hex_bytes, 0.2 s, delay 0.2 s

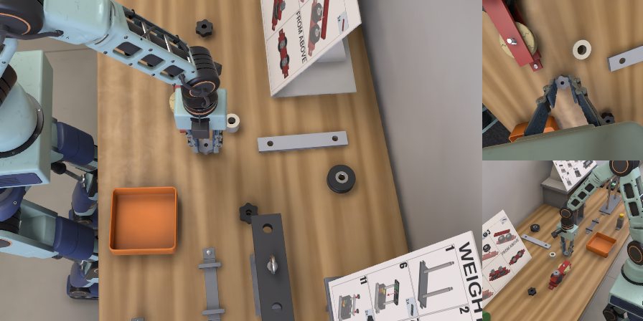R -62 1153 527, 1 100 -1, 100 -1 -1, 29. Base. Camera 1183, 1 92 39, 100 -1 0

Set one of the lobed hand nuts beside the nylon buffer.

80080080080F817805B05800800800
